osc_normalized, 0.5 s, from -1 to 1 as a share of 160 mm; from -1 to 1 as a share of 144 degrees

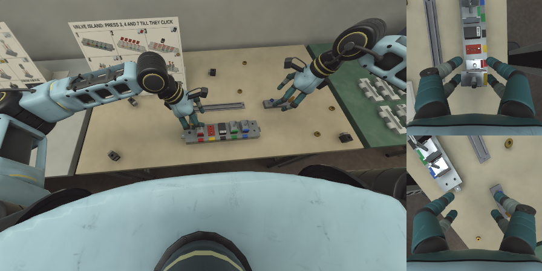R 411 -330 165, 11 19 -98, 87 -48 1, 67, tips 19 -42 131, 19 42 131, -19 41 131, -19 -41 131. L 365 -8 142, -4 -42 -91, -100 8 0, 39, tips 19 28 131, 19 -28 131, -19 -31 131, -19 30 131. Base. Camera 112 -7 570, 39 -4 -92, -9 -100 0

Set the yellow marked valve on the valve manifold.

[0.000, -0.003, -0.001, 0.000, 0.000, 0.000, -0.20, 0.000, 0.000, 0.000, 0.000, 0.000, 0.000, 0.000, 0.000, 0.000, 0.000, 0.000, 0.000, -0.010, -0.265, -0.333, 0.001, 0.000, 0.019, 0.30, 0.000, 0.000, 0.000, 0.000, 0.000, 0.000, 0.000, 0.013, -0.001, 0.000, -0.013, -0.002, 0.000, 0.000, 0.000]
